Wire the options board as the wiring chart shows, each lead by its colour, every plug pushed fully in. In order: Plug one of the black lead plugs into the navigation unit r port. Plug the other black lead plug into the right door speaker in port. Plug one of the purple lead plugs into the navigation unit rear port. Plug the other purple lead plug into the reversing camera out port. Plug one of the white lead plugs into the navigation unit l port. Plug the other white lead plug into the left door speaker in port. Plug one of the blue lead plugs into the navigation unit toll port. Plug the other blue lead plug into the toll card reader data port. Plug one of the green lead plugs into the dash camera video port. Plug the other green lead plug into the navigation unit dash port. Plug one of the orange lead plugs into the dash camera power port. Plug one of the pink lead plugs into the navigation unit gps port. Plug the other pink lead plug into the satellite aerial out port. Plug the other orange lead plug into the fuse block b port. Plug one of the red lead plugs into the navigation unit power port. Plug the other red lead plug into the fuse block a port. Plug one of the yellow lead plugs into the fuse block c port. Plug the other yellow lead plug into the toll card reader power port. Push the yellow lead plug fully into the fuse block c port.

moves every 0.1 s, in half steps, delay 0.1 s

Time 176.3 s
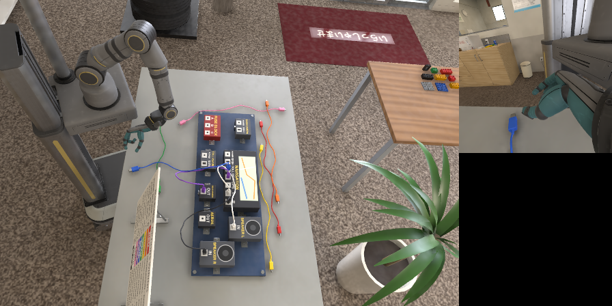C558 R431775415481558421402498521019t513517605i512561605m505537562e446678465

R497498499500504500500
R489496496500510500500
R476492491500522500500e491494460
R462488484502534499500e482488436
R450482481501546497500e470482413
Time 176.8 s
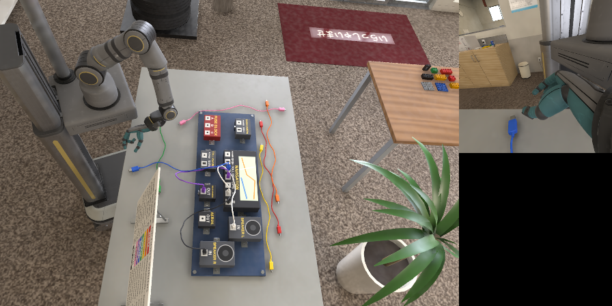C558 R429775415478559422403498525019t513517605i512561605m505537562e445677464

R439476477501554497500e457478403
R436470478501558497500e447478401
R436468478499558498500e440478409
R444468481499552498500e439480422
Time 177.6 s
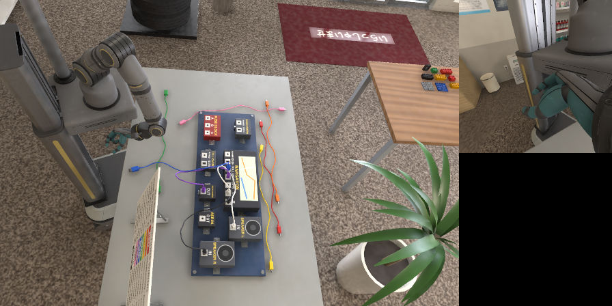C558 R412768410445560441427500568019t513517605i513561605m505537562e432672440

hold
hold
hold
R501498502
R502498504498502501500
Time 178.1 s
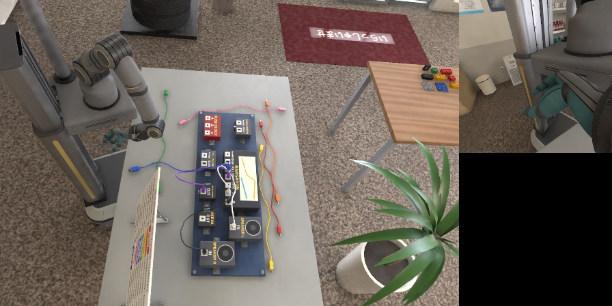C558 R411767410443560443429500571019t513517605i512561605m505537562e430671439

hold
hold
hold
hold
hold
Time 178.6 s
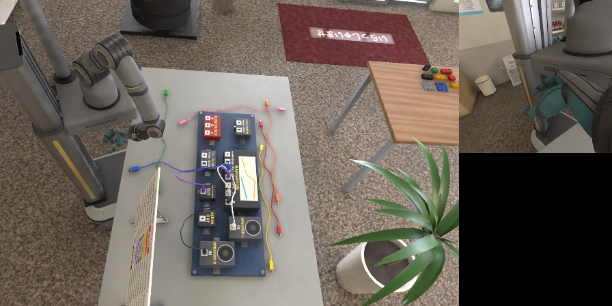C558 R411767410442559443430500571019t513517605i513561605m505537562e431671439

hold
R501500502
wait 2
B501500496
B504499485
B509498468
B513496451
B516495438
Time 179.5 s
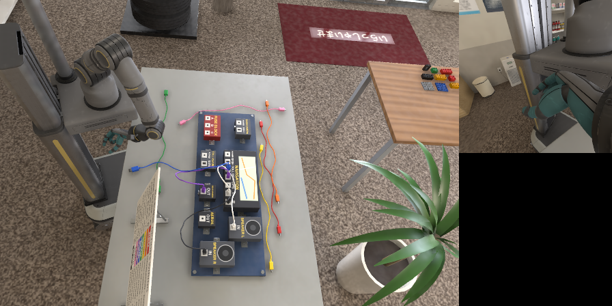C558 R410767409440559446433500574019t513517605i513561605m505537562e431671438

B518495430
B519495427
B519494428
B517494434
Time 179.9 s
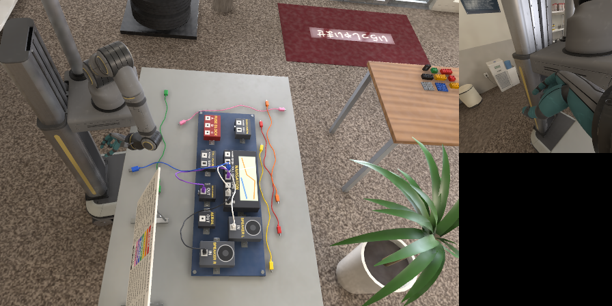C558 R408767406431559458448500585019t513517605i513561605m505537562e433671430

B515496444
B511497459
B506499476
B506499491
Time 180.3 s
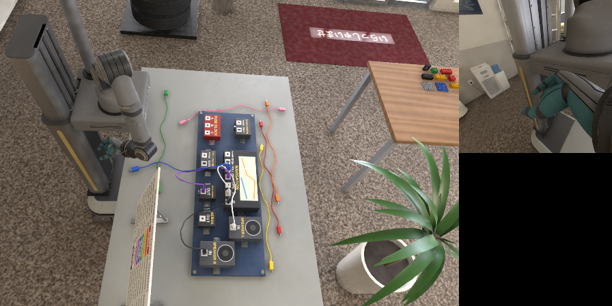C558 R405767403426559469461500592019t513517605i512561605m505537562e434671422

B516500499
B532500501
B546500500
B555500499
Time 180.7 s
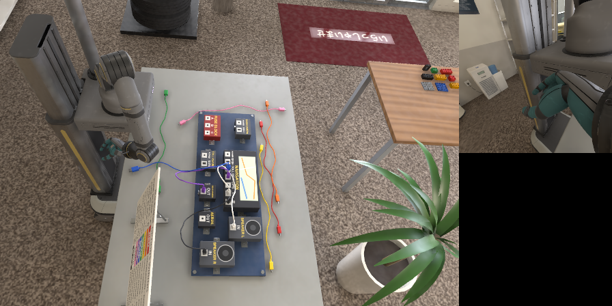C558 R410767403425559471464500593019t513517605i512561605m505537562e440671422

B557500499
B552500499
B540500499
B523500500
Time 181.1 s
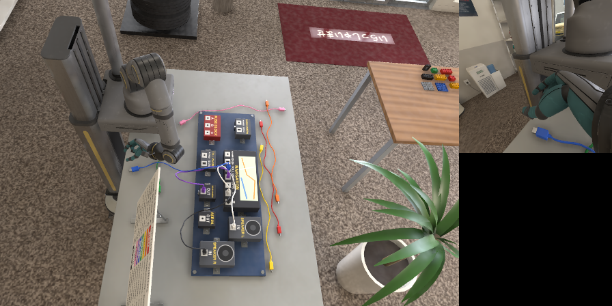C558 R432767403425559471464500593019t513517605i513561605m505537562e462671422

hold
hold
hold
hold
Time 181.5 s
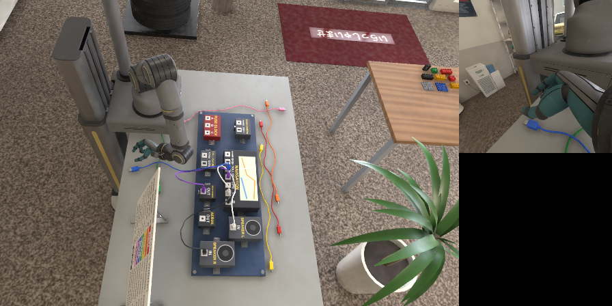C558 R438767403425559471464500593019t513517605i513561605m505537562e467671422

hold
R502514499
R502528499
R504536498
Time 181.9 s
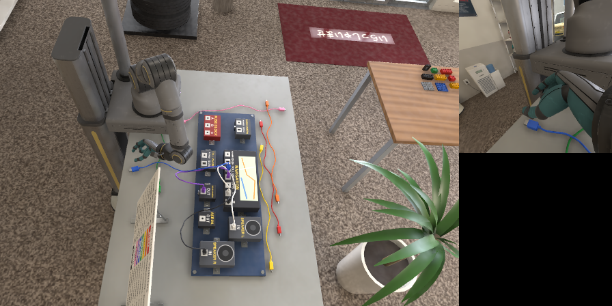C558 R438767403425559471464500593019t513517605i513561605m505537562e467672422

R504536498502498499500
R504526498
hold
hold
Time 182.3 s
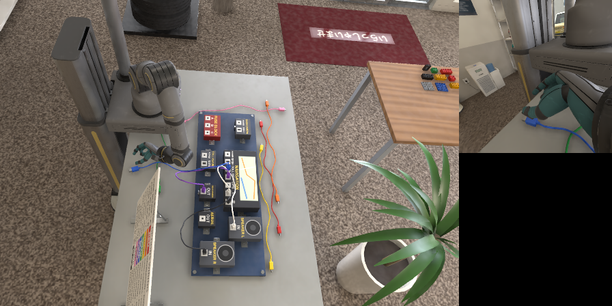C558 R438772403425559471464500593019t513517605i512561605m505537562e469675419

hold
hold
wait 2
R497526497
R491556495498502501500
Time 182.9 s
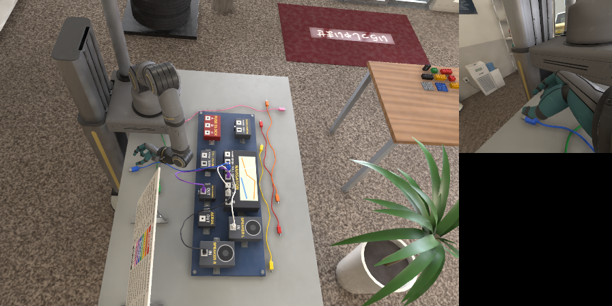C558 R438773403425560471463500593019t513517605i513561605m505537562e470676418

R489582494
R488592492498502501500
R489584496
R492568497
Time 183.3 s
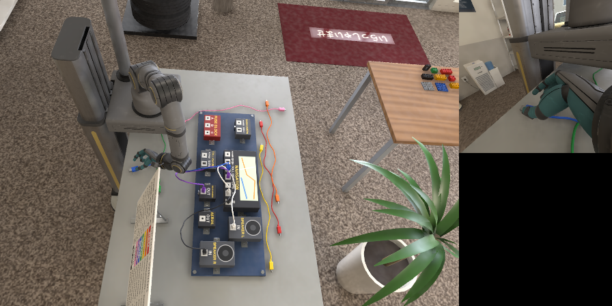C558 R436785402425559471464500593019t513517605i513561605m505537562e472683413

R496546500
hold
hold
Rt500503500i500497500
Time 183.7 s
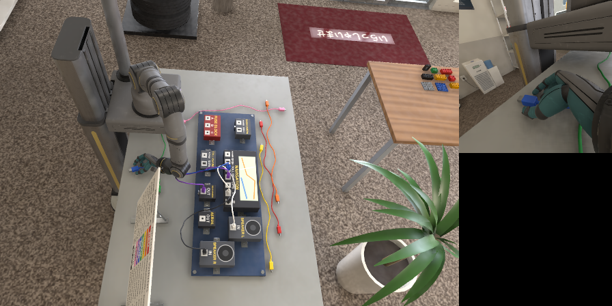C558 R436792401425559471464500593019t513517605i513561605m505537562e474691409

Rt500505500i500495500
Rt500505500
Rt500505500i500495500
Rt499505500i500495500
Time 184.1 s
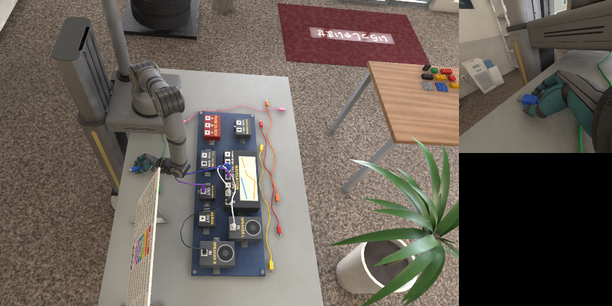C558 R436792401425559471464500593013t513522605i513557605m505537562e474691409

Ri500495500
Rt500505500i501495500
Rt500501500i500499500
Rt501510497i502490497m500500499
Rt501518493i503483493m500500497
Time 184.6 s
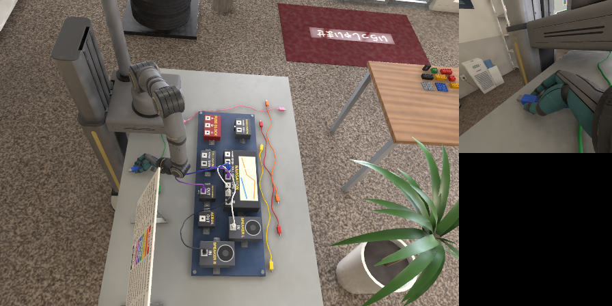C558 R436792401425559471464500593008t513525605i513553606m505537562e474691409

Rt501512496i502488496
Rm500500497
Rm500500497
hold
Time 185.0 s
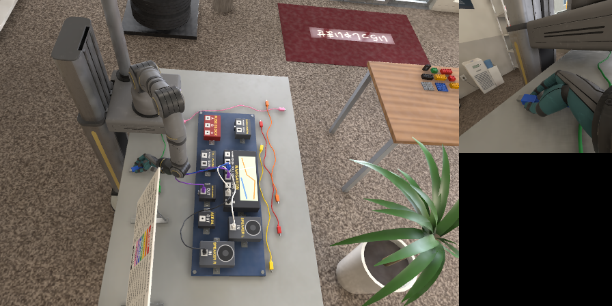C558 R436792401425559471464500593006t513526604i514552605m505537558e474691409

hold
R502472499m500500497
R504444498500498500500
R516416493499490498500
R533406485498476495500t501513496i501488496m500500498
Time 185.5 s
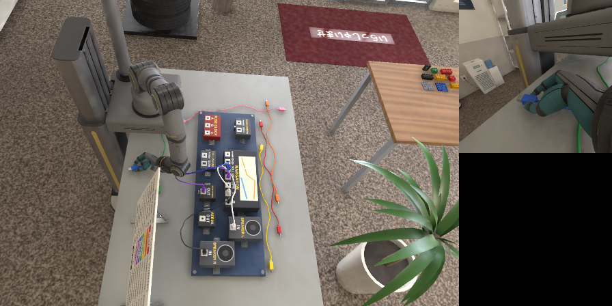C558 R436788401425559471464500593006t513526604i514552605m506537555e473689410

R556412473499458492500t502515495i502485494
R572424464499444487500t502518494i503483493m500501498
R581438460501434487500t503520492i504480492
R583446459503428488500t503523491i504479491
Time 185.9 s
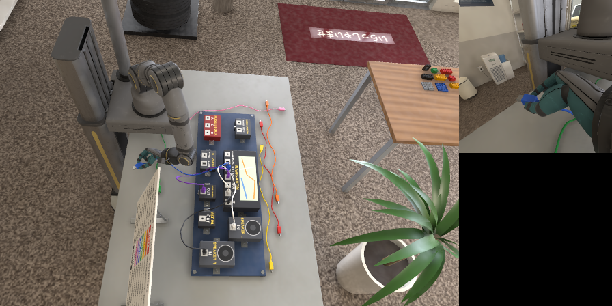C558 R444775397436563456446503584006t513526604i514551605m506538553e472677419

R580450458507426490500t503525489i502476488
R576454460509424491500t503522491i501478490
R572456459511424495500t503515495i503485495
R568458461512424497500t502510497i501489496
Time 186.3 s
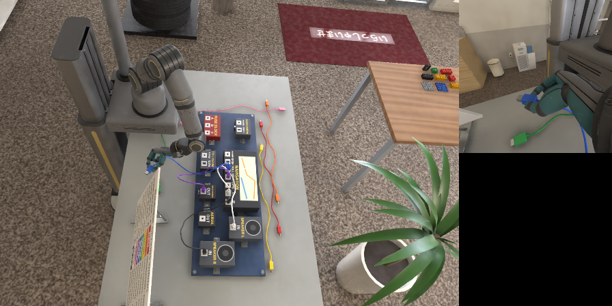C558 R456768390460567438419505558005t513527604i515552605m506538552e472669429

R566458462512424501500
R564460463513424505500
R563460464513424510500
R561462464514424511500
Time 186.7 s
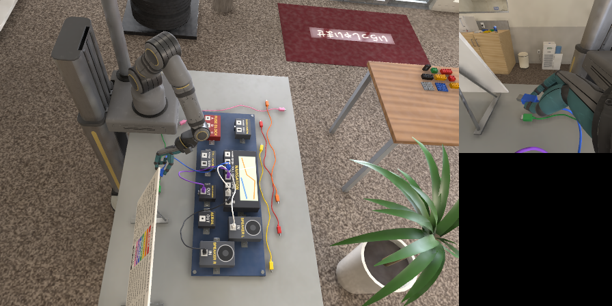C558 R467762384486572432403502522006t514526604i513552605m506538552e469663436

R561462464513426514500
R559464465513426518500
R557464466510426522500
R555466467508428527500
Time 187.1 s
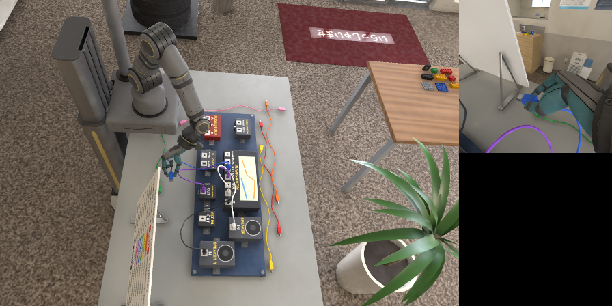C558 R475757379504576435401496489006t514526604i513552605m506538552e465660441

R556468469507428530500
R554468469506430532500t501514495i502487495
R552470470505432535500t501517494i502484494
R550470469503434536500t501519493i503482493
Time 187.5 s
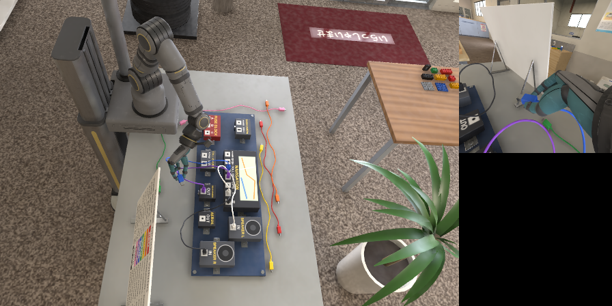C558 R485752374516581443416481449006t514526604i513552605m506538552e462658444

R551472471502434539500t502521491i504479491
R549472472499434542500t502524490i504477490
R550472474498436545500i505476489
R548474474496438545500
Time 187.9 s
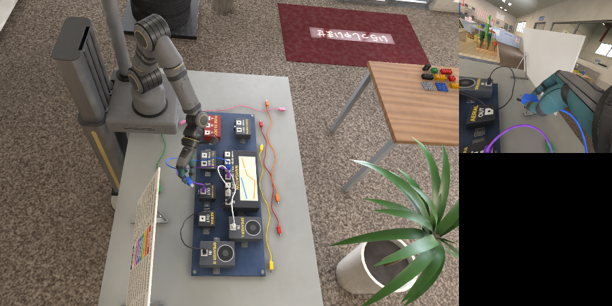C558 R492748370518585450443468425005t514527604i514552605m506538552e460657446

R546474475494440546500t502521491i503479490
R542476477493444544500t501514495i502486495
R538480481493452538500t501510497i502489496
R528484485494462531500i501489496
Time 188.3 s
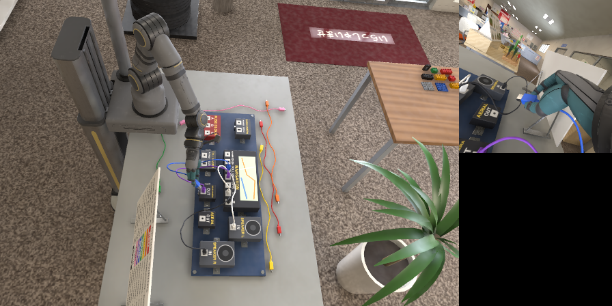C558 R498744366512587453477456413006t514527604i513552605m506538552e459657447

R519490489496476519500
R510494493499486512500
hold
hold
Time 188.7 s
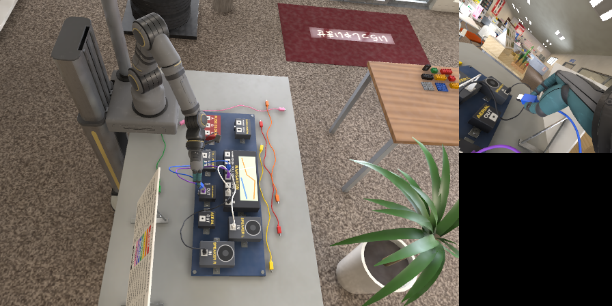C558 R501743365509587452493453412006t514526604i514551605m506538552e459657447

hold
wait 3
B499500501
B494499509
B485497523
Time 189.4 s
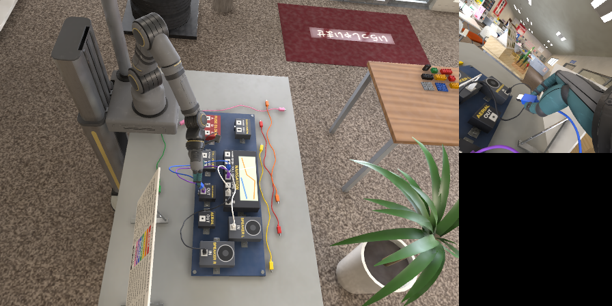C558 R501743365508588452495453412006t514526604i514551605m506538552e459657447

R498500501 B474495541
B464493555
B457491566
B454490572
